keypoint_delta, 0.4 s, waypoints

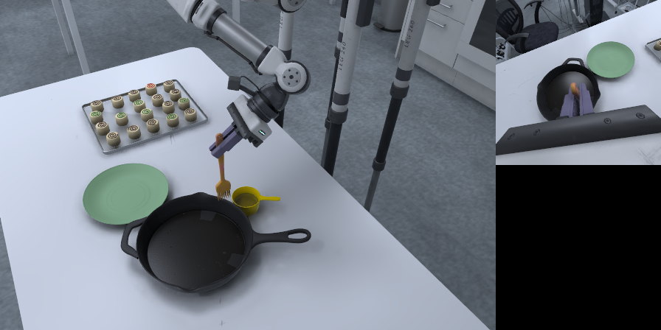R -67 614 707, -72 64 -26, -34 0 94, 6. Base. Camera 1590, 0 68 73, 100 0 0

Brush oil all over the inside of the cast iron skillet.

R555533532495496507499496495 B500500500
